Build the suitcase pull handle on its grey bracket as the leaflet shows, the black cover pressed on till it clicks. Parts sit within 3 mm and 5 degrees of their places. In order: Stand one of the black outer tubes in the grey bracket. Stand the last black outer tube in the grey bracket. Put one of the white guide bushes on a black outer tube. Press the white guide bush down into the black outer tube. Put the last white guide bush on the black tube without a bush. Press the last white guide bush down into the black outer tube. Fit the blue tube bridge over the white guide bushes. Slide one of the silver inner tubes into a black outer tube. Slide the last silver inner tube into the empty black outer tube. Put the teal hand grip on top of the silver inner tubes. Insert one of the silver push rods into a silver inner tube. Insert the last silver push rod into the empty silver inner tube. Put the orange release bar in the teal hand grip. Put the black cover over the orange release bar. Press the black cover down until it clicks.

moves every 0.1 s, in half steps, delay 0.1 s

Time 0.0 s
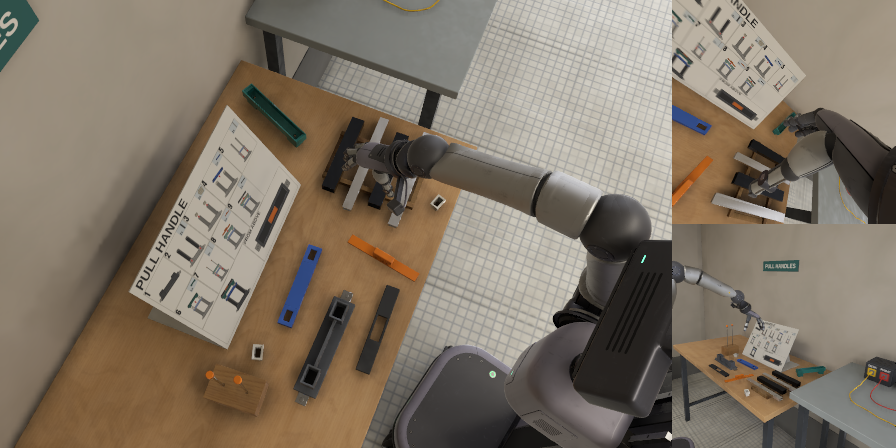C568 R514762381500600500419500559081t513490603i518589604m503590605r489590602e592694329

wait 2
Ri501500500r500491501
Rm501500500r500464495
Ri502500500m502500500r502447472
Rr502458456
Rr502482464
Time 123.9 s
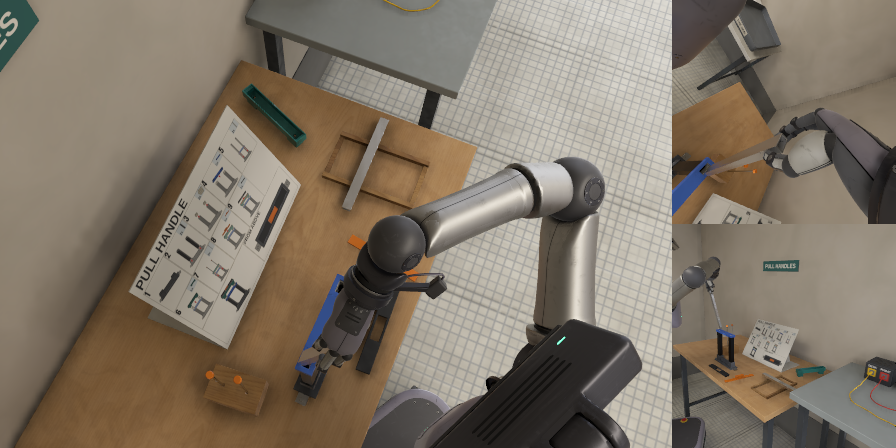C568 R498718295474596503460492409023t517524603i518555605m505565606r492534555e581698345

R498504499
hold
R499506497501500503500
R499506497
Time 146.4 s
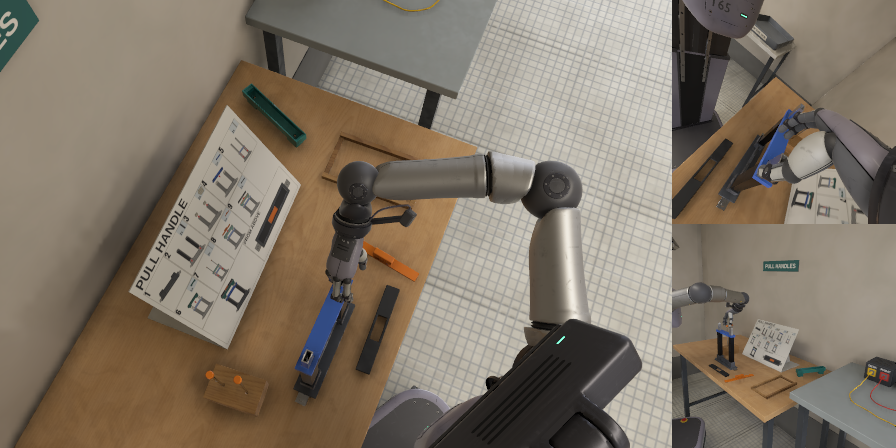C568 R511763330517598489454498411052t513507605i520572605m505571605r492534556e585713352

R616496449e616514481
R613498450e610524475
R605500453e605530471
R585500461
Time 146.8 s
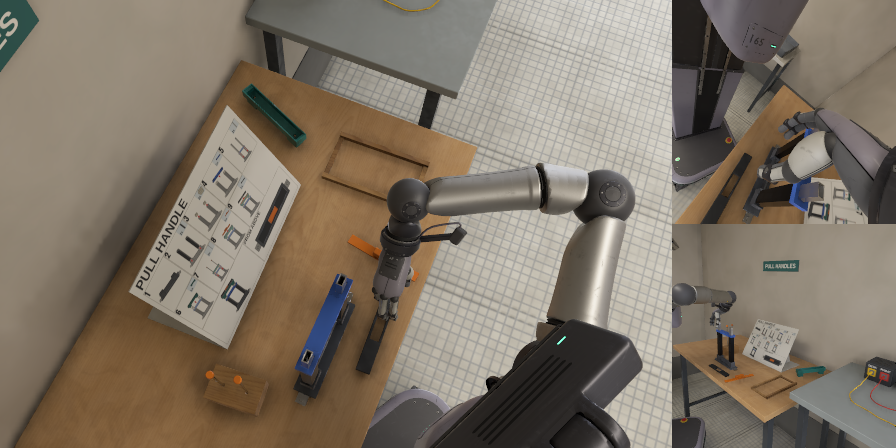C568 R531762321517598489454498411052t513507605i520572605m505571605r492534556e605717348

R563502471
R537502483
R518500491
R506500496
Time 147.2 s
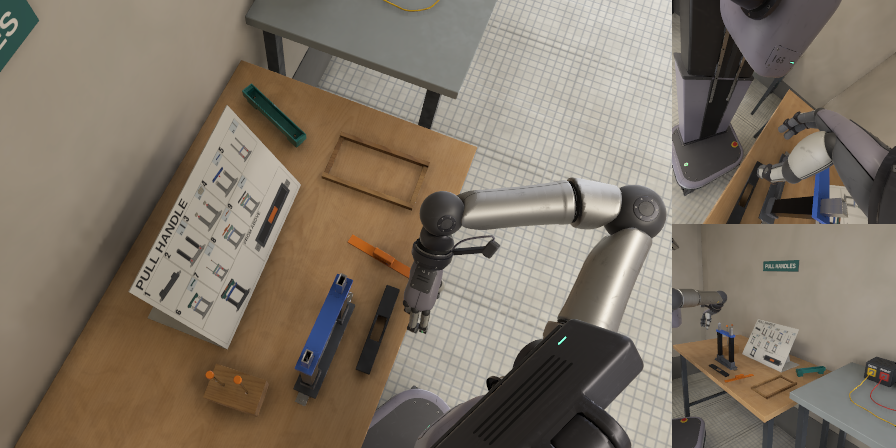C568 R539763318517598489454498411052t513507605i520572605m505571605r492534556e613720344

hold
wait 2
B501498503
B504492510
B509484522
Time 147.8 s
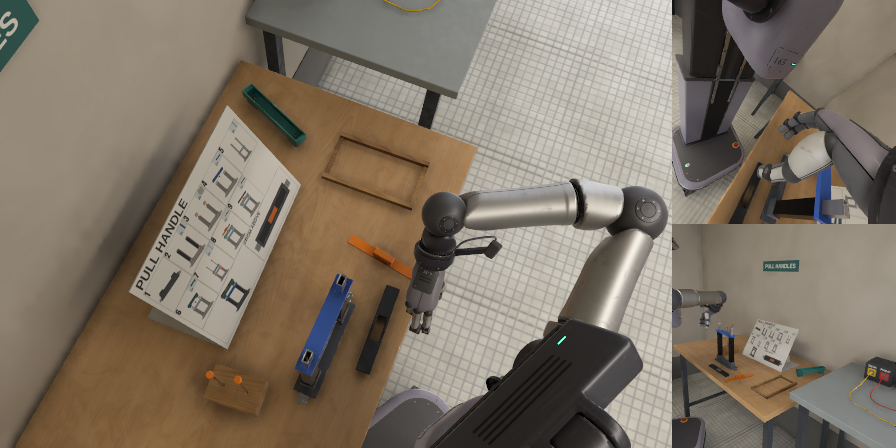C568 R539762318517598489455498411052t513507605i520572605m505571605r492534556e613720346

B514475534
B519467545
B524460555
B528454564
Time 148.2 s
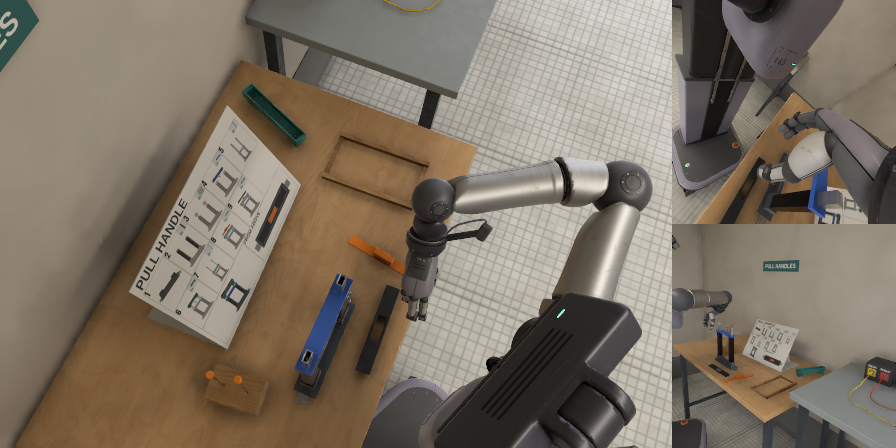C568 R537762327518598491464498407052t513507605i520572605m505571605r492534556e606720365

B532449571
B534445576
B537443581
B538442583
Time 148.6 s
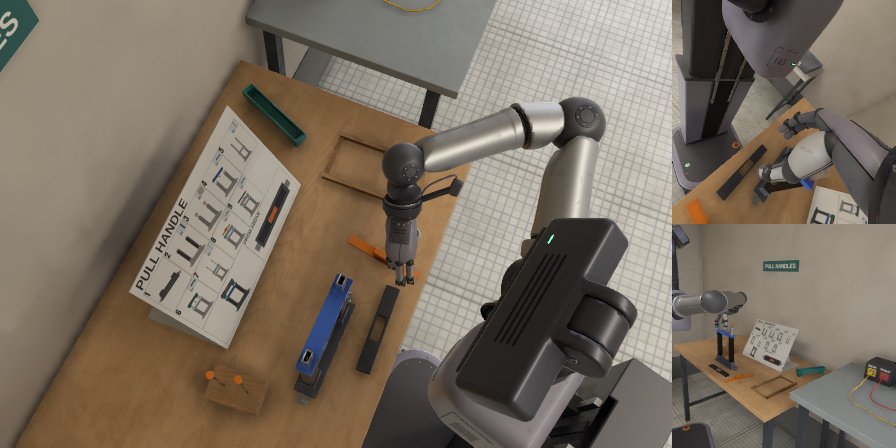C568 R529762345520598495484498401052t513507605i520572605m505571605r492534556e588720397

B538441584
B537442582
B535444580
B533447575
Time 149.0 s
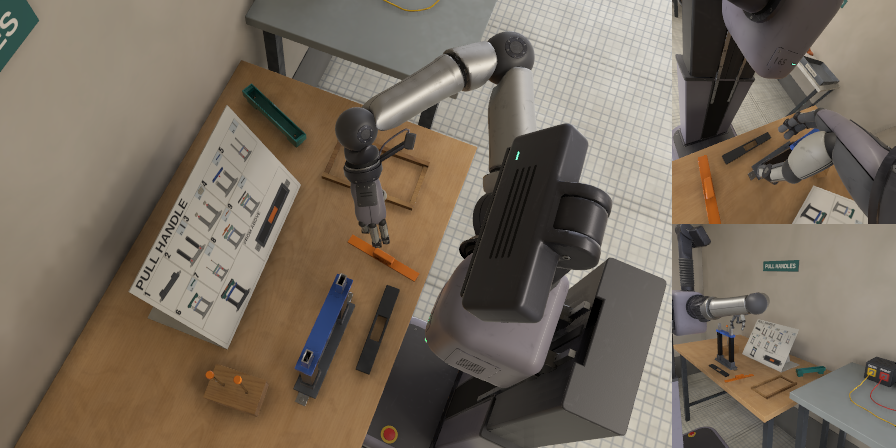C568 R516762362520598500507498400052t513507605i520572605m505571605r492534556e561720427

B530451568
B526457560
B522464550
B517471540
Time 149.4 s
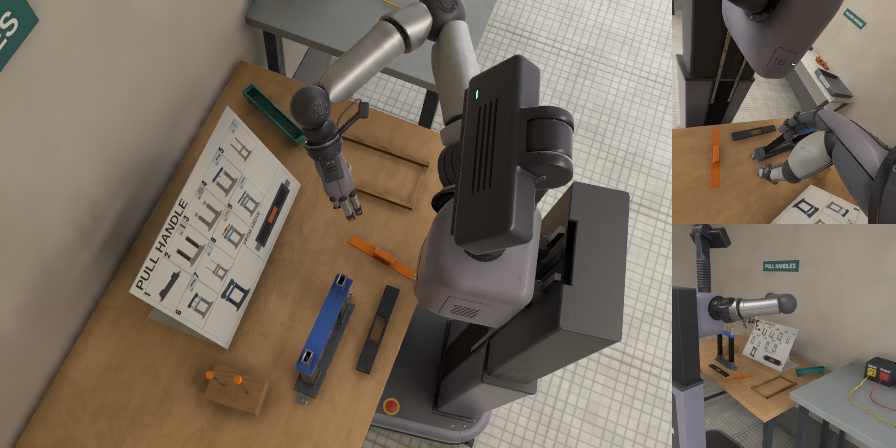C568 R503763374520598503526498403052t513507605i520572605m505571605r492534556e537720445

B512479529
B507488517
hold
hold
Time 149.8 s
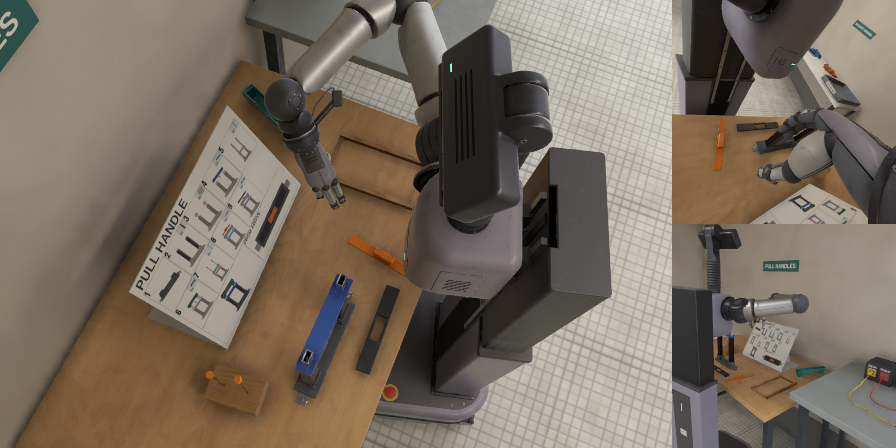C568 R497763378520598505533498406052t513507605i520572605m505571605r492534556e528720449

hold
hold
hold
hold
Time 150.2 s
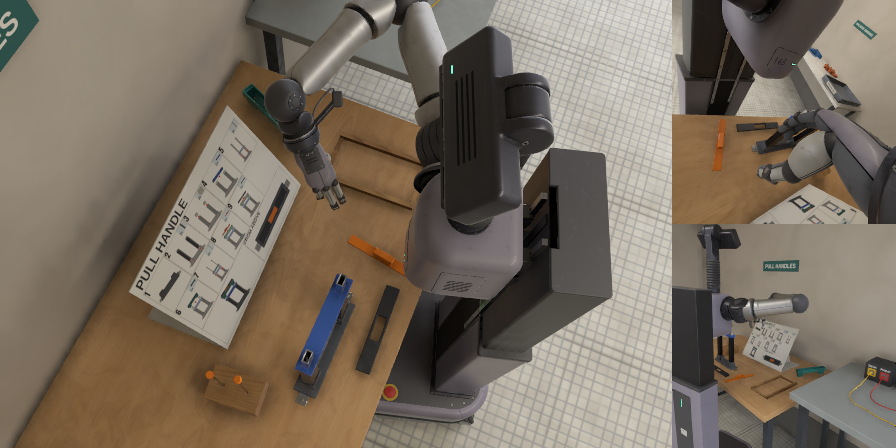C568 R497763377520598505533498406052t513507605i520572605m505571605r492534556e529720449

hold
R490516520501508503500
R481532544501518503500
R470550572502530505500
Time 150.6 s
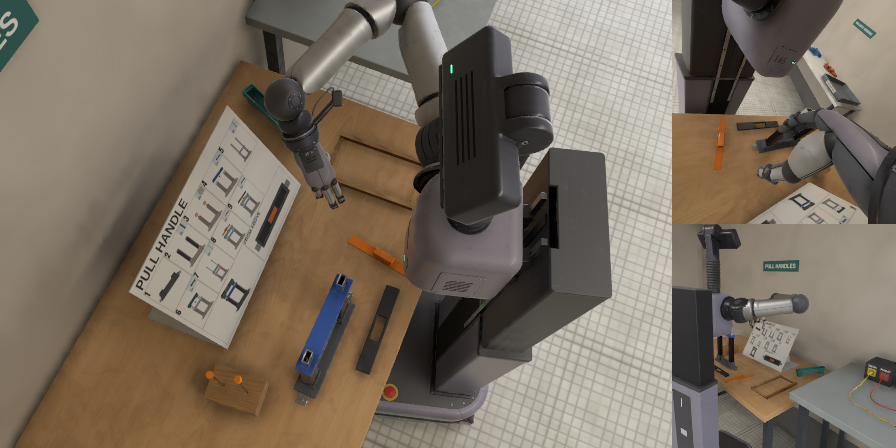C568 R496765380519598504529499404052t513507605i520572605m505571605r492534556e531721450

R462560588502536505500
R457568597503542508500
R456572601505542509500
R455572602505542509500
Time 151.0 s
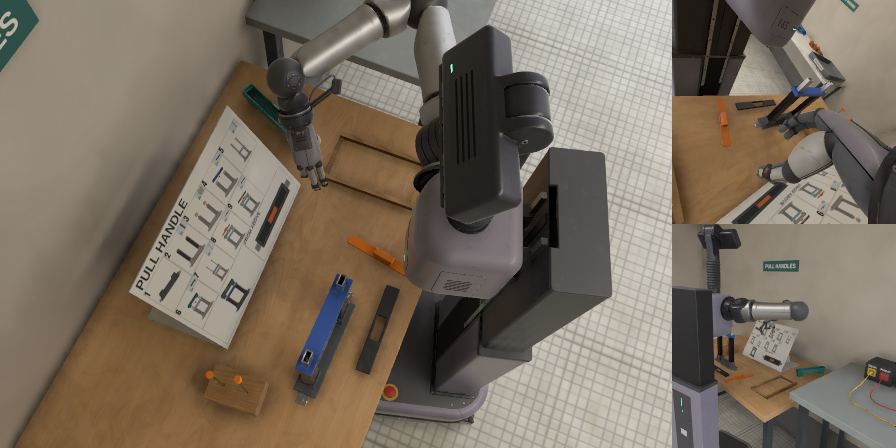C568 R489775396516599501506500400052t513507605i520572605m505571605r492534556e542729453

R455570602505542507500
R455570602504542506500
R456572601503542508500
R456572601505542509500
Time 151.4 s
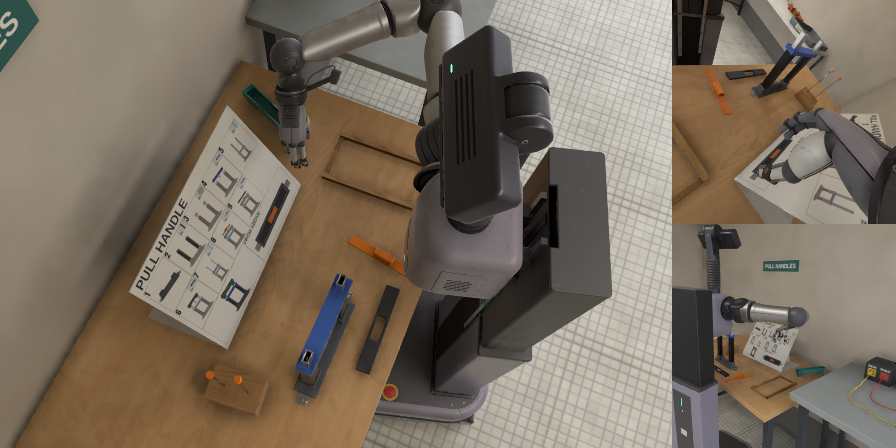C568 R481787413512599499482501402052t513507605i520572605m505571605r492534556e548733453

R456572601505542509500
R456570601505544509500
R456570601505544509500
R456570601505542509500
